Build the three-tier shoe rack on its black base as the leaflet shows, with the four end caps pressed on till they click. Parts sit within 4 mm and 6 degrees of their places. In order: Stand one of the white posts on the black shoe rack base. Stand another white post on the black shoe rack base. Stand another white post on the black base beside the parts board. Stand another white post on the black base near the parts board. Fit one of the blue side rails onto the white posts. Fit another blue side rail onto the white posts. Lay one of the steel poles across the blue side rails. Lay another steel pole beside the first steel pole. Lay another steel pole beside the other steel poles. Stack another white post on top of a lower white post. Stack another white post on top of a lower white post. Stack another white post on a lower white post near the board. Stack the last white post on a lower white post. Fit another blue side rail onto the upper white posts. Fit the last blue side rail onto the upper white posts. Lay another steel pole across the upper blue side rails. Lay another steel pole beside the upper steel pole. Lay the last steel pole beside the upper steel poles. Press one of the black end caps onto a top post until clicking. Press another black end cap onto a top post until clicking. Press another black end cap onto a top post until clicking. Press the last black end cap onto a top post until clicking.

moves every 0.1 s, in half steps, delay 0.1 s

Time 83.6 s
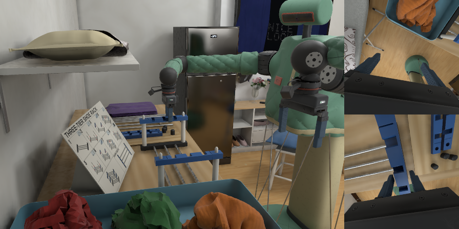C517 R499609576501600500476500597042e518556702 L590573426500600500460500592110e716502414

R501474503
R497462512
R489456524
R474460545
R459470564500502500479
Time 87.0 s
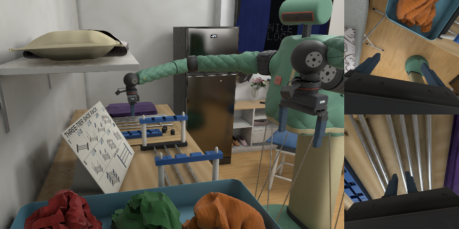C517 R442630660500600500477500597021e540559739 L590573426500600500460500592110e716502413

R503540502499500502500
R502540501
R502534501
R502526501
R502520501
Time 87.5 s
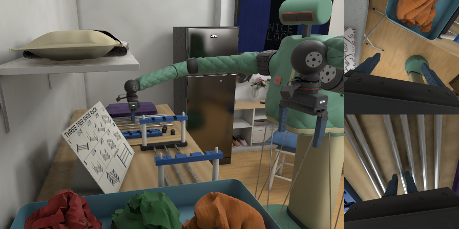C517 R442641660500600500477500597021e540564738 L590573426500600500460500592110e716502413

R502510501
hold
R502498501
R502498501500500500479
hold
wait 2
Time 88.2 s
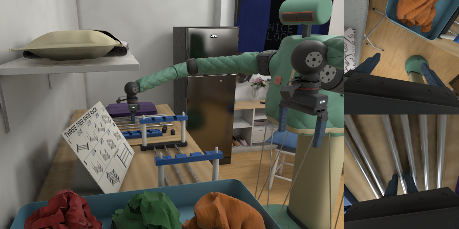C517 R442642660500600500477500597012e540564738 L590573426500600500460500592110e716502413

hold
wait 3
R502486501
R503474499
R506456492
R509442480500504500500
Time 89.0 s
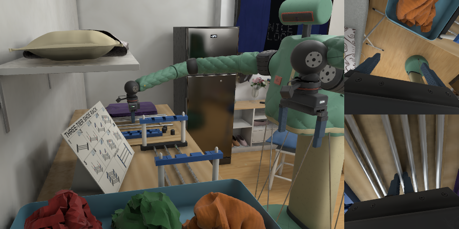C517 R442639660500600500477500597011e540563738 L590573426500600500460500592110e716502413

R518428459500512500500
R525426442500520500500e482478480
R528428432500526500500e474480470
R530430424500530500500e472482466
R533436421500532500500e472486464
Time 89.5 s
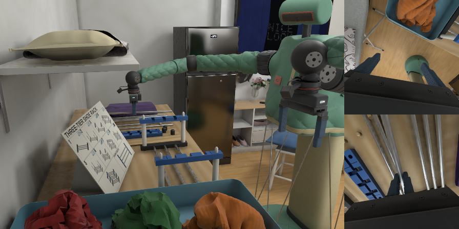C517 R447623648499600500491500600011e538558736 L590572426500600500460500592110e716502413

R534436419498532499500e469488460
R534438419498532499500e469486457
R535442420500532500500e467482453
R535444417500530500500
R536446416498530499500
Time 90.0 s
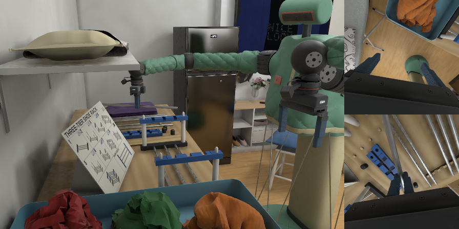C517 R455607626499600500522500598011e531553727 L590573426500600500460500592110e716502413

R538452412498530499500
R541460409500532500500
R542472407500532500500
R539480408498530499500
R541486405498530499500
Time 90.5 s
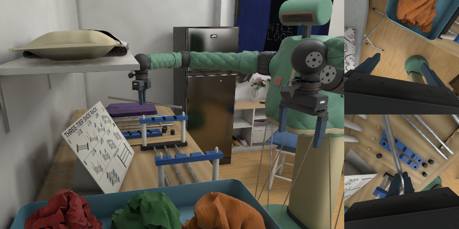C517 R466595598500600500552500586011e521549710 L590573426500600500460500592110e716502414

R541492405499532502500e467494421
R541496402499532502500
R540496403500530500500
R538500405498530499500
R541500402497532501500
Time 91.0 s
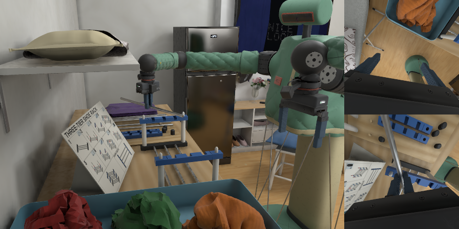C517 R476594571500600500574500567011e514548690 L590573426500600500460500592110e716502414

R538502402499532502500
R538502402500530500500
R535504403498530499500
R533508402497532501500
R532512401499532502500
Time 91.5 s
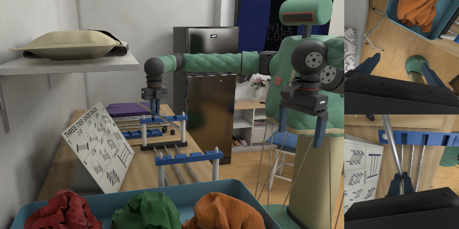C517 R486596544500600500591500542011e509550666 L590573426500600500460500592110e716502414

R528514406500528500500e495506397
R524514415500520500500
R519512433499512502500
R514508454
R511502474
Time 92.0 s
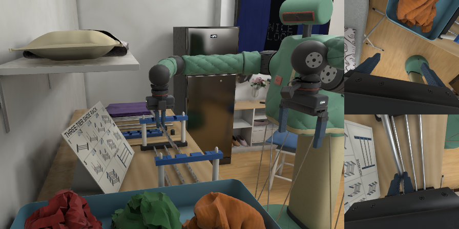C517 R491600522500600500597500524011e508550648 L590573426500600500460500592110e716501414

R505498489
R501498498
hold
R502496501500502500500
hold
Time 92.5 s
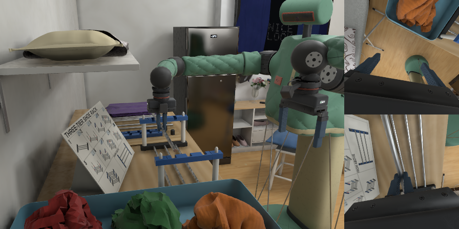C517 R492601518499600500597501523011e508551644 L590573426500600500460500592110e716501414

hold
hold
hold
R501496506
hold
R501496506
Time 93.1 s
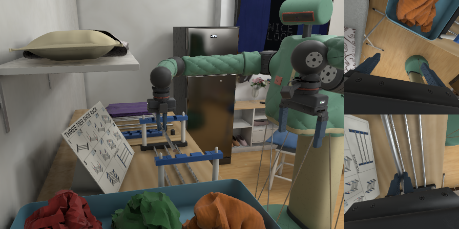C517 R492601518499600500597501522011e508551644 L590573426500600500460500592110e716501414

hold
hold
hold
R502506497497498498500
R502514494492498497500
R502522497
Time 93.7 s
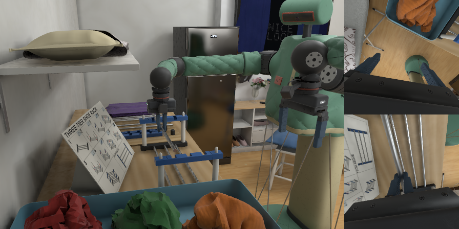C517 R492602517500600498597500523011e508552644 L590573426500600500460500592110e716501414

R502520501
R500516507
R498510513
R499506512503500499500
R501504506506500502500
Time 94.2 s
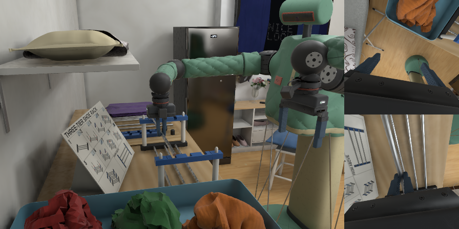C517 R492607519501600497597500523011e508555646 L590573426500600500460500592110e716501414

R503504499
R504504498
R503506499
R501506503
hold
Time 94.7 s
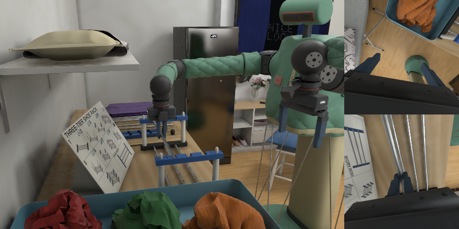C517 R492609518500600500597500523011e508555644 L590573426500600500460500592110e716501414

R502498504500500500500
hold
hold
R502498501500500500510
hold
hold
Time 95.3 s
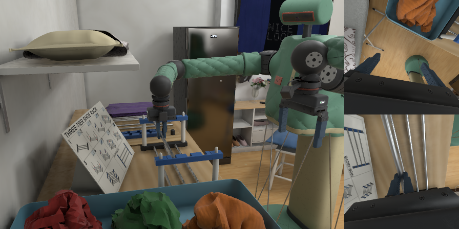C517 R492609518500600500597500523021e508556644 L590573426500600500460500592110e716501414

hold
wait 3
R501486503
R501474506
R499462516
R496456531500498500500
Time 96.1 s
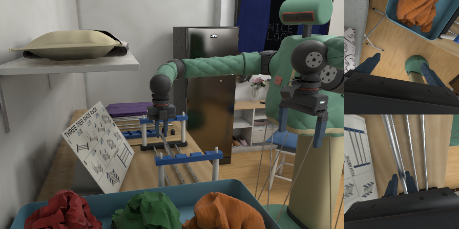C517 R492607518500600500597500523021e508554644 L590573426500600500460500592110e716501414

R490456554500490500500
R486462577500480500500
R482472597500470500500
R481480606500464500500
R479486609501462498500
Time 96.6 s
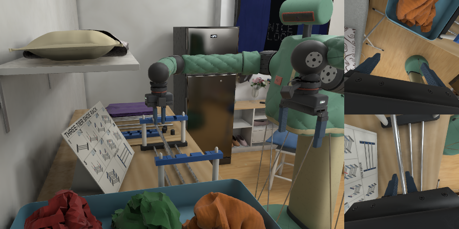C517 R488597537500600500592500540021e509550665 L590573426500600500460500592110e716501414

R477492608501462498500
R477496608500462500500
R476498605500464500500
R473502607500464500500
R469508605501464498500e523502579
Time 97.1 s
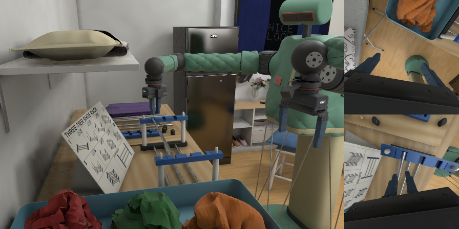C517 R482596566500600500572500569021e514550691 L590573426500600500460500592110e716501414

R465514604501462498500
R461520599500462500500
R459528598500464500500
R457534599502462501500
R457536592500462500500
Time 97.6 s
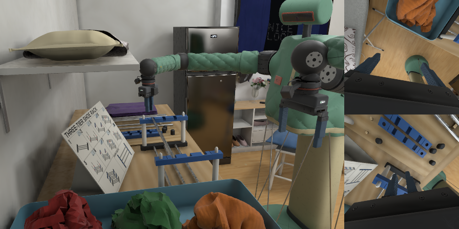C517 R473602591500600500547500588021e521552708 L590573426500600500460500592110e716502413

R456540593500462500500
R454540592500462500500
R455540590500462500500e521508536
R456540589500464500500
R456540593502464501500
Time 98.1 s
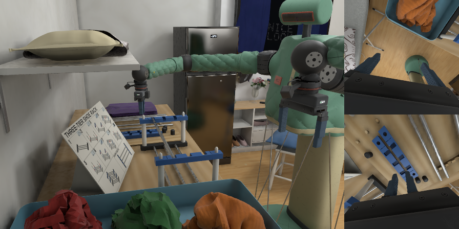C517 R461613615501600500513500599021e528555722 L590573426500600500460500592110e716502413

R456542589501462503500
R456542589499464502500
R460536579500474500500
R467532569500482500500
R476522549
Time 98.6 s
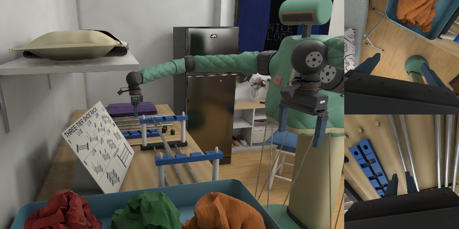C517 R449624639500600500481500598021e535559731 L590573426500600500460500592110e716502413

R487510530
R495502514
R498500506
hold
R502498501
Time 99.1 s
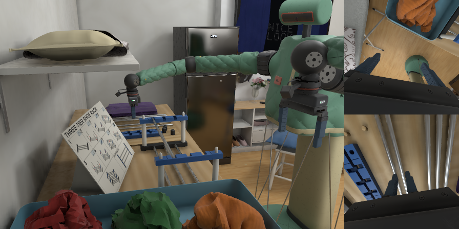C517 R445628646500600500478500597021e536560733 L590573426500600500460500592110e716502413

hold
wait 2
R502498501500498500500
R502504501
R502512501
R502526501
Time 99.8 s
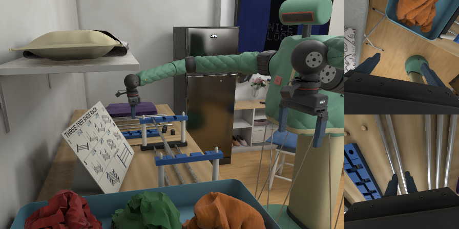C517 R445629646500600500477500597021e536560733 L590573426500600500460500592110e716502413

R503538499
R503542499e493512488
R502538501
R501528503
R502522501
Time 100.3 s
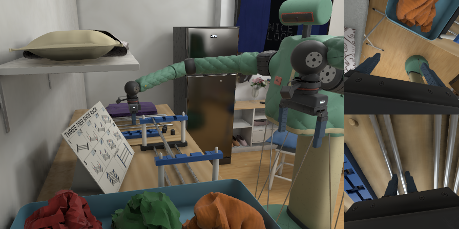C517 R445639646500600500477500597021e536563732 L590573426500600500460500592110e716502414

R503516502
hold
hold
R501496503499500502479
hold
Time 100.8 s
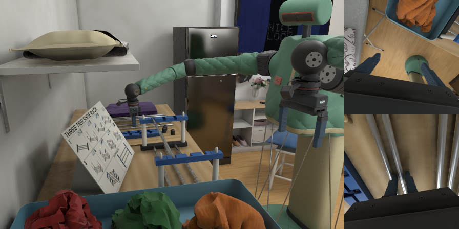C517 R445642646500600500477500597021e536564732 L590573426500600500460500592110e716502414

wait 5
R500498500
R501498498
hold
hold
R501488498
R504474498500500500500
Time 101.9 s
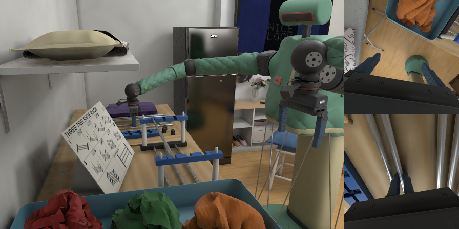C517 R445642646500600500477500597011e536564732 L590573426500600500460500592110e716502414

R507454493
R516438484500504500500
R524428468500514500500
R533422455500524500500
R541420443500530500500
